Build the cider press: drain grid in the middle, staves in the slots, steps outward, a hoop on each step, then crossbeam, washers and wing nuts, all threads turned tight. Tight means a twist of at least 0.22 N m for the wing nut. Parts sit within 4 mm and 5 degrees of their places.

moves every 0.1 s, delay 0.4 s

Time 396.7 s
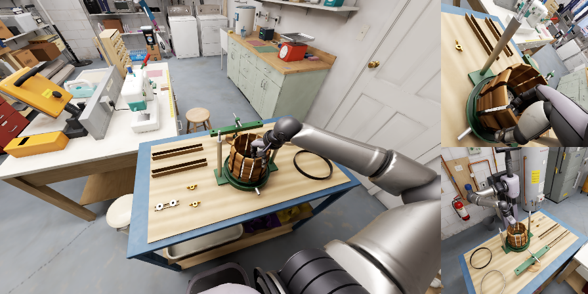C548 R535616338507598479456522587029t511506605i517548605m502548605r492534556e598566276 E484547

hold
hold
hold
R498500500
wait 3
R499488500
R500477500500498500500
R501469500500492500500
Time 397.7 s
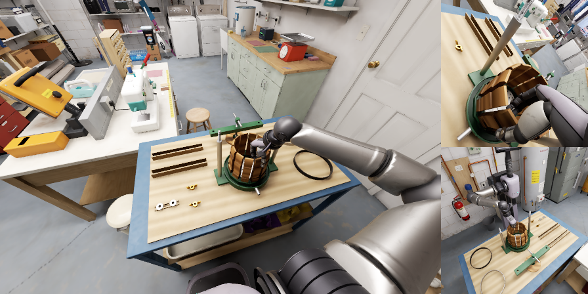C548 R534617338507598479456522587029t511507605i517548605m503548605r492534556e597566276 E484547

R503470499499485500500
R508472499498477500500
R514476500496472500500
R520480501496469501500
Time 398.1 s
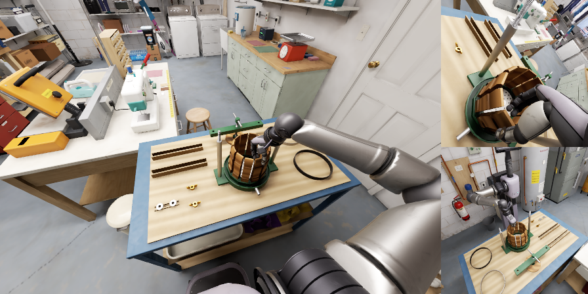C548 R535609338508598479452522585029t511507605i517548605m503548605r492534556e597565276 E484547

R525485502495468501500
R528491503496468501500
R531496503497467500500
R533501504498467500500
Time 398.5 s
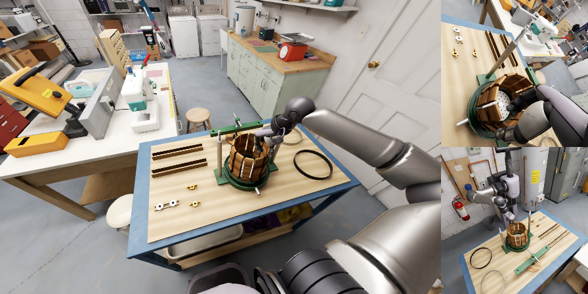C548 R539602338513597479430524568029t511507605i517548605m503548605r492534556e597564276 E484547

R536506504498467500500
R540513505499467500500
R542520505500468501500
R545528505501468501500
